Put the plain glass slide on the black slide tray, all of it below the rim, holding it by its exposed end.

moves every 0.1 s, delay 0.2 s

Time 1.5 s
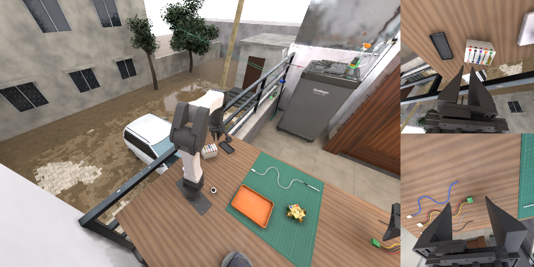C543 R654636264499600499434500575075 L522631378500598518402503481017

hold
hold
L499505500
L498512500
L497518500
L498520501
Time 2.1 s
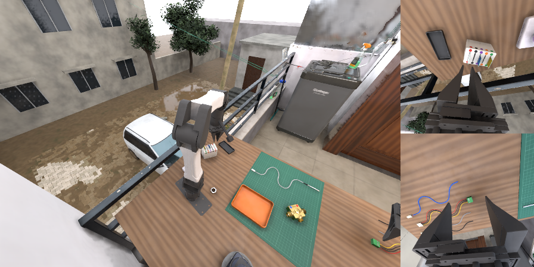C543 R654636264499600499434500575075 L522633378498599516403501477017

L499519501501500500500
L499516501
L499512500
L500507500
L499504500
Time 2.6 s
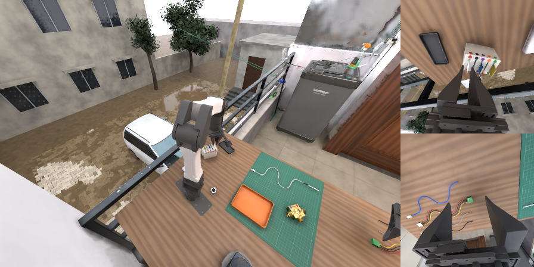C543 R654636264499600499434500575075 L521641379498599516403502477017

hold
hold
L499502499499500501483
hold
hold
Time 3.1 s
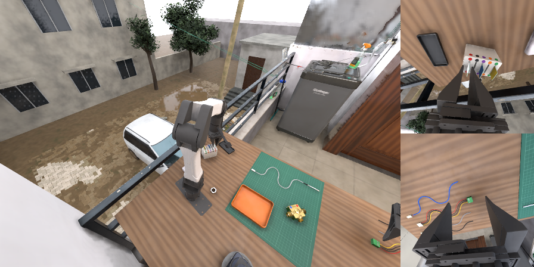C543 R654636264499600499434500575075 L521643379498599517403502477017

hold
L500501500500500500500
hold
hold
L500496500
L500489499
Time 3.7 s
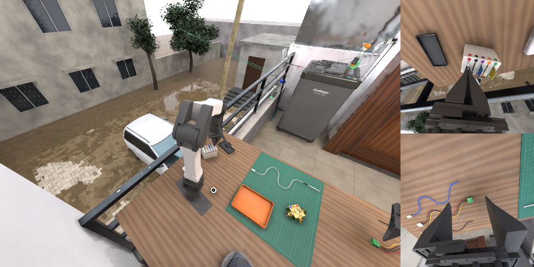C543 R654636264499600499434500575075 L521643379497599516403501477000

L499480499
L498473500
L499469500
L500469501501501500500
L504470502502508503500
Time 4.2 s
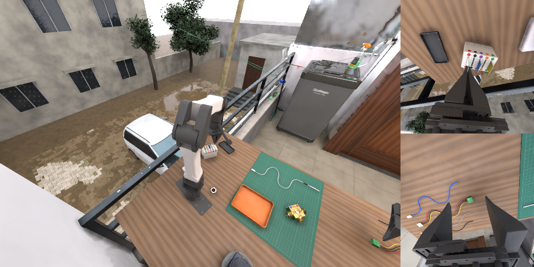C543 R654636264499600499434500575075 L521637378497599516403501477001

L509473503503515507500
L514479507505524512500
L518486510505529514500
L521493513506531515500
L522499515506531516500
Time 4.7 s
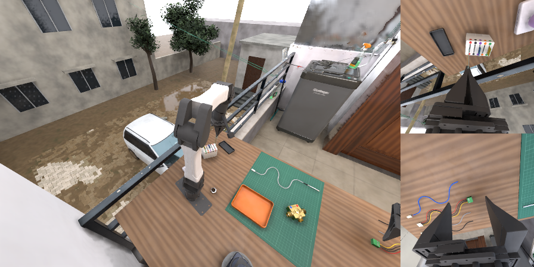C543 R654636264499600499434500575075 L524623380492598521400493495000

L524505516506532516500
L526511516506533515500
L524518515506532515500
L521524513506532515500
L516531508505530515500
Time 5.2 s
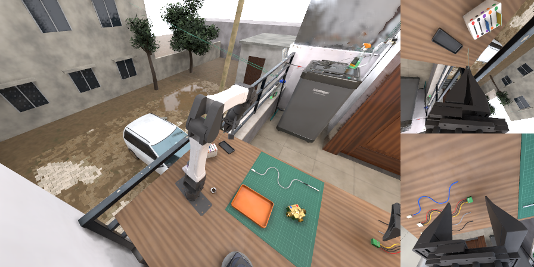C543 R654636264499600499434500575075 L535624387483591537416467544000

L511533503505527514500
L507530501504520510500
L503522500502512506500
L502512500
hold
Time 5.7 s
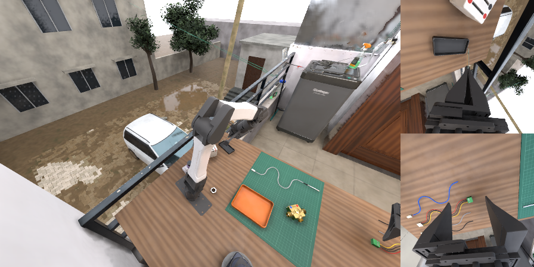C543 R654636264499600499434500575075 L542638390485584553454447571000

L500502499500501501500
hold
hold
L498505502
L496509504
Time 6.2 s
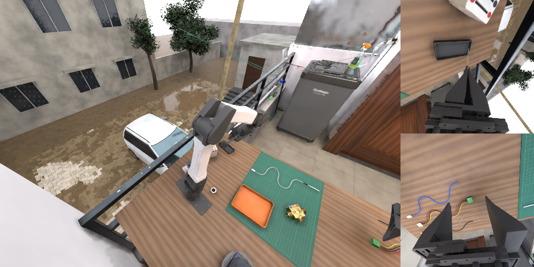C543 R654636264499600499434500575075 L543640390486583554458446573000

L496513504
L496513504500500501500
L497511503
L499508502500500501522
hold
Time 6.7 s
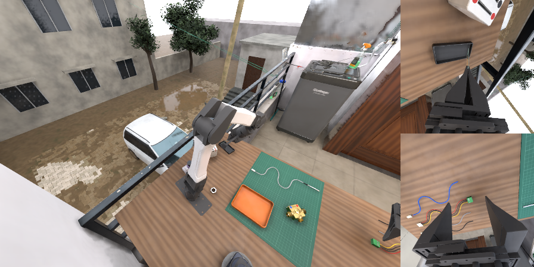C543 R654636264499600499434500575075 L542644392486583554458445573000

hold
hold
L499502500
L500506497
L501510494
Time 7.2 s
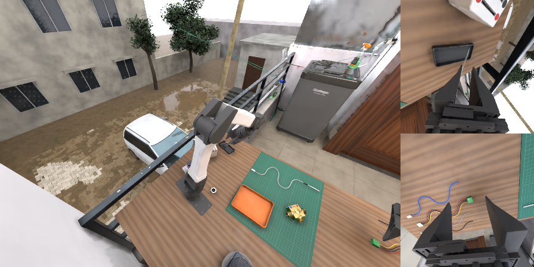C543 R654636263499600499434500575075 L542646392486583554459445573022

L503515491
L506518490
L507520489
L506520490
L504516492
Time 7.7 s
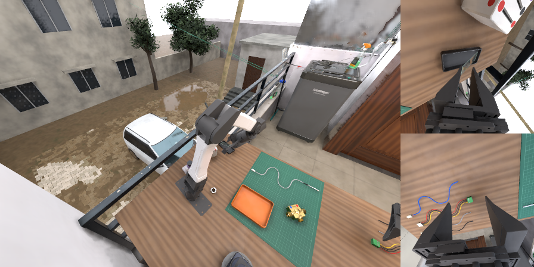C543 R654636264499600499434500575075 L543652389485583554459445573022

L502511495
L501505496
L501503496
hold
hold
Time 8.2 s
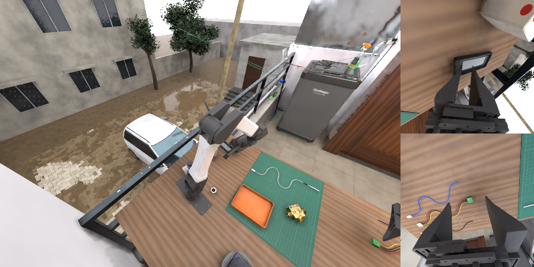C543 R654636264499600499434500575075 L545657385486583554459445573022

hold
L500497497
L501490495499500501506
L503474494
L505459495500500499523
L506452497
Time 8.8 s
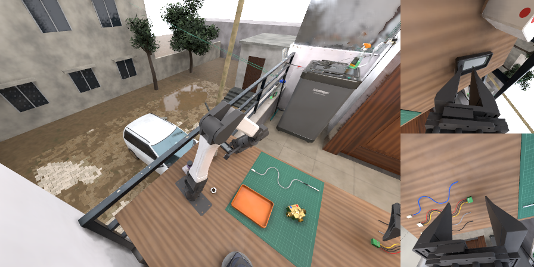C543 R654636264499600499434500575075 L545656384485583554459445573022

L504454499501500499505
L501465499
L499477498
L499488499
hold
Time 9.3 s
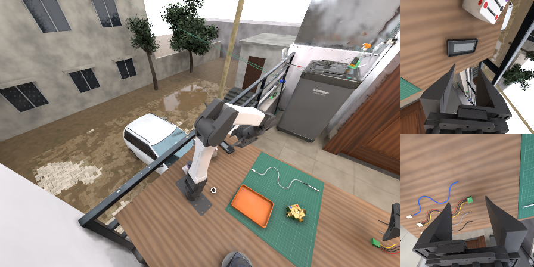C543 R654636264499600499434500575075 L547637383485583554459445573050

hold
hold
L501497500
hold
hold
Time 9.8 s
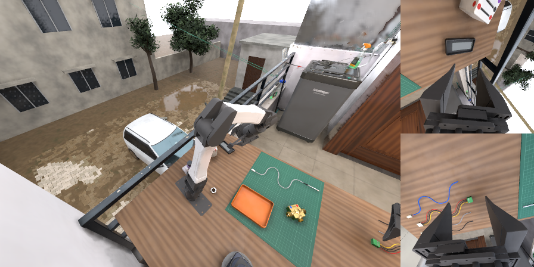C543 R654636264499600499434500575075 L547635382485583553459445573050

hold
hold
hold
hold
hold
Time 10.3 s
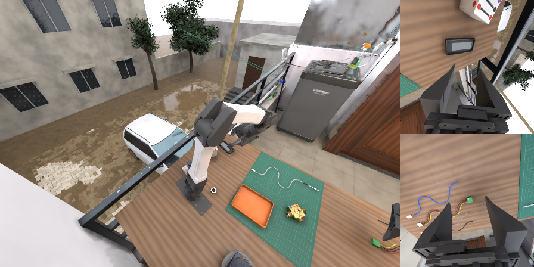C543 R654636264499600499434500575075 L547635382485583553459445573050

done
